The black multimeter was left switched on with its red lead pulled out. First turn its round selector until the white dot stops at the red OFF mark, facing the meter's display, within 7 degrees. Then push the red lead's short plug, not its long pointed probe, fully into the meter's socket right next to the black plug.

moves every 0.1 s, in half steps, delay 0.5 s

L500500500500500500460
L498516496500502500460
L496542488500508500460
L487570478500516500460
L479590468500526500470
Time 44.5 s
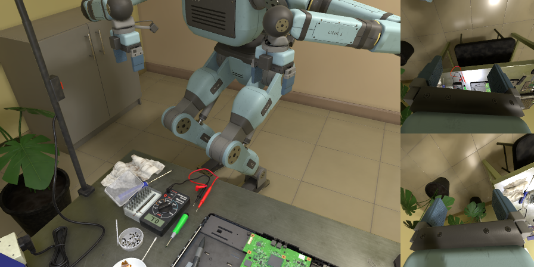C536 R438602494500600500566500425094e392575580 L547605452500600500566500425094e644578465

L465584457500546500500
L447564445500564500500
L434542436500576500500e398348418
L426526432500586500500e378372429
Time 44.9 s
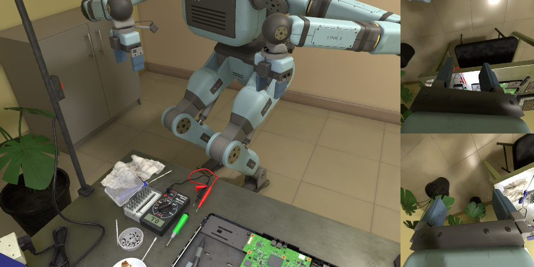C536 R438602494500600500566500425094e392575581 L545617448500600500559500420028e644577464

L420518432500592502500
L418510432500594502500
L418504432500594502500e383444467
L418500434500594502500e383454475
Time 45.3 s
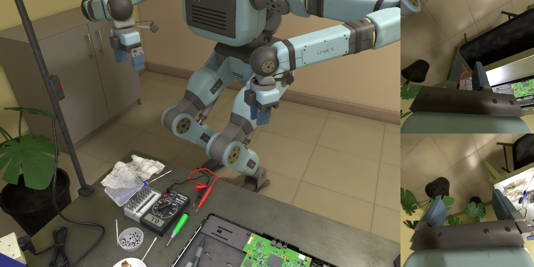C536 R438602494500600500566500425094e392575580 L535629438501600500521500402024e629551450

L416498432500594502500e385464481
L418498432500594502500e390472487
L418498432500594502500e404496488
L416498432498594500500
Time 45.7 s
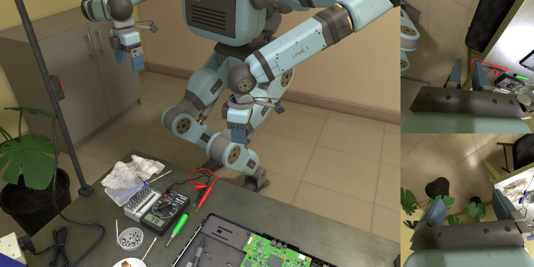C536 R438602494500600500566500425094e392575581 L516632421500600501445501417024e601534439

L418502434500590500500e416524492
L422504438502586502500e388498505
L427506440500582502500e355470524
L443502455498560502500e377470529
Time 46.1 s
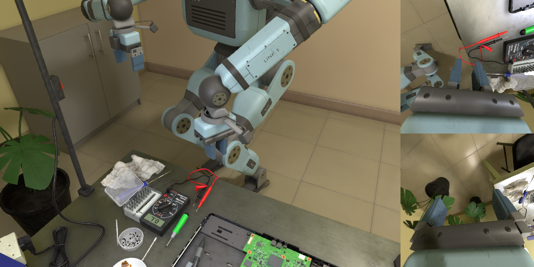C536 R438602494500600500566500425094e392575580 L498632406501600500403501474024e577529436

L472498481498526502500e440484517
hold
L502498498
hold
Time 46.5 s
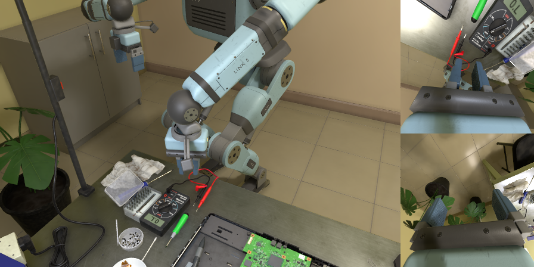C536 R438602494500600500566500425094e392575580 L483634393501600501405500531024e552530437

L498500500
hold
hold
Re500504498 L500498502e502500502
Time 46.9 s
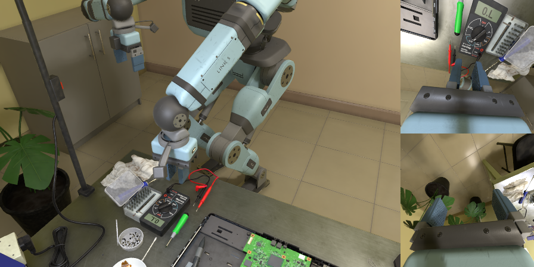C536 R438602494500600500566500425094e392575581 L480633391500600500409500542024e545528439

R500498500e500506498 Le504504504
Re500508498
Re500508498 Le506508502
Re500512498 Le506510504
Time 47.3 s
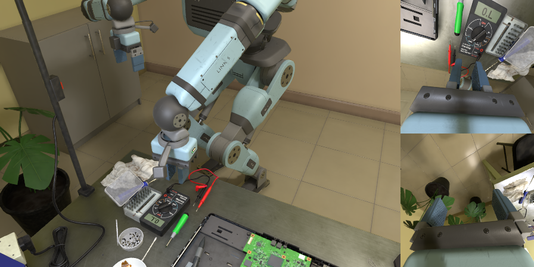C536 R438602494500600500566500425094e392575581 L480633391500600500409500541024e545528439

Re500514496 Le506512504
Re500514496 L500498500e508512504
Re500514496 Le510514506
Re500516496 Le510518506
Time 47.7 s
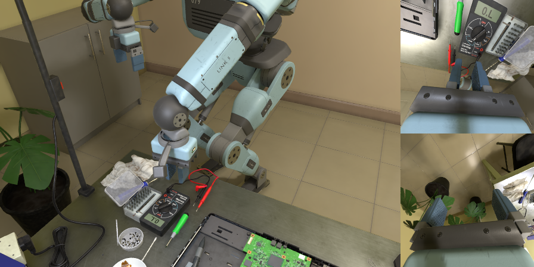C536 R438602494500600500566500425094e392577580 L480633391500600500409500541024e546529440

Re502518496 Le510518506
Re502518496 Le508518506
Re502518496 Le508520506
Re502518496 Le510520508
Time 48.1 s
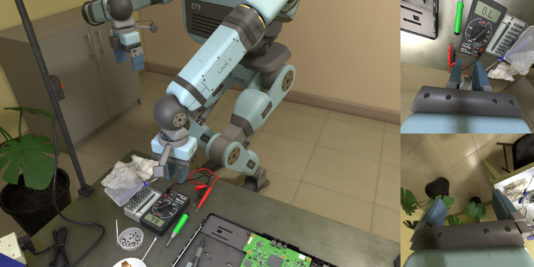C536 R438602494500600500566500425094e392580579 L480633391500600500409500541024e547532441

Re502518496 Le510522508
Re504518494 Le510522508
Re504518494 Le508522508
Re504518496 Le508522508
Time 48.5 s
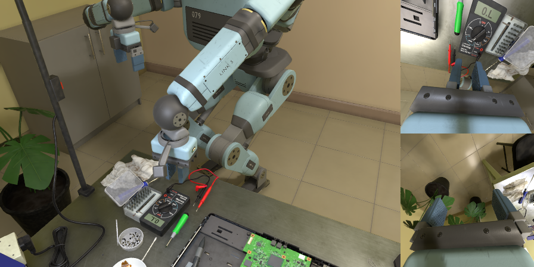C536 R438602494500600500566500425094e392584578 L480633391500600500409500541024e550536442

Re504518496 Le508524508
Re504518496 Le508524508
Re506518496 Le506524508
Re506516496 Le506524508
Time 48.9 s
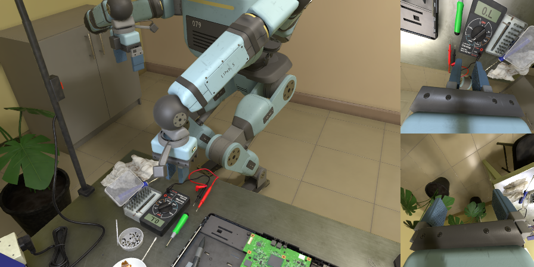C536 R438602494500600500566500425094e393588577 L480633391500600500409500541024e552541444

Re504514496 Le504522506
Re504512498 L500502500e504518506
Re504510498 Le502514504
R500502500e502510498 Le502512504
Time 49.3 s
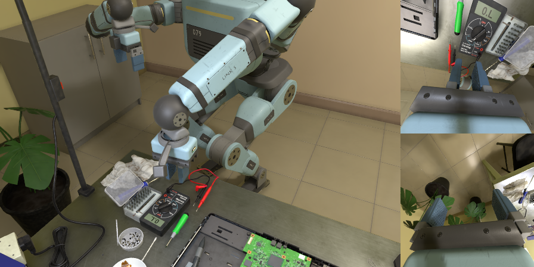C536 R438602494500600500566500425094e394592576 L480633391500600500409500541024e554546446

Re504508496
hold
L500502500
hold
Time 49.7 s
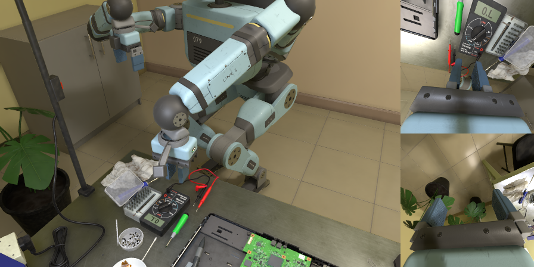C536 R438601494500600500566500425094e395595575 L480633391500600500409500541024e555551447

hold
L498504496500504500500
L484510484498516500500e496534484
L469518473498530500500e491560470
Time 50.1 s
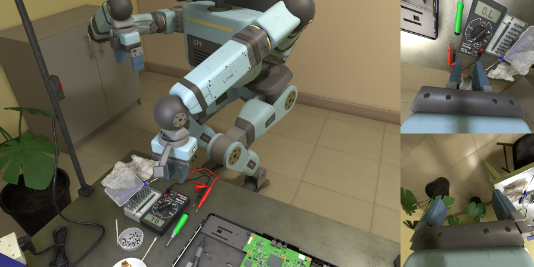C536 R438602494500600500566500425094e396596575 L480633391500600500409500541024e555552447

L465524465498536500500e485568468
L465522467498536502500e481566472
L473516477498526502500e486550482
L486510486500514502500e492528490
